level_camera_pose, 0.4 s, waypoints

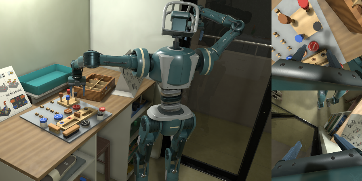R 456 397 1789, 0 100 0, -97 0 -25, 110. L -339 752 1466, 0 100 0, 98 0 22, 69. Base. Camera 869, 3 43 90, 100 -7 0
R614599697500600500403500475110 L415688616500600500598500522069 B500500500

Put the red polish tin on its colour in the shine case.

L414696609500600500596500526069
